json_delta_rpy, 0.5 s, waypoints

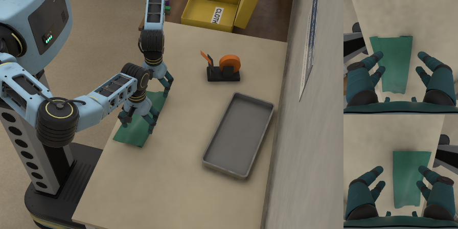R 406 -80 74, 0 0 -100, -100 1 0, 71, tips 19 -43 131, 19 44 132, -19 44 131, -19 -44 131. L 407 87 74, 0 0 -100, 100 -1 0, 70, tips 19 42 131, 19 -44 131, -19 -43 131, -19 43 131. Base. Camera 750 -859 1145, -18 61 -77, 96 28 0

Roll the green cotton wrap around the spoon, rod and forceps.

{"right": {"position": {"x": 3.1, "y": 23.2, "z": -25.6}, "rotation": {"roll": 0.1, "pitch": -0.3, "yaw": -5.6}, "grip": 0.60, "thumb": {"thumb_x": 0.0, "thumb_y": 2.1, "thumb_z": 0.0}, "index": {"index_x": 0.0, "index_y": -2.5, "index_z": 0.0}, "middle": {"middle_x": 0.0, "middle_y": -3.1, "middle_z": 0.0}, "ring": {"ring_x": 0.0, "ring_y": 2.5, "ring_z": 0.0}}, "left": {"position": {"x": 10.2, "y": -22.8, "z": -26.0}, "rotation": {"roll": -0.3, "pitch": -0.1, "yaw": -5.7}, "grip": 0.49, "thumb": {"thumb_x": 0.0, "thumb_y": -8.8, "thumb_z": -0.5}, "index": {"index_x": 0.0, "index_y": 9.6, "index_z": -0.5}, "middle": {"middle_x": 0.0, "middle_y": 10.6, "middle_z": -0.5}, "ring": {"ring_x": 0.0, "ring_y": -10.5, "ring_z": -0.5}}, "base": {"forward": -0.3, "left": -0.4, "turn_left": 0.0}}
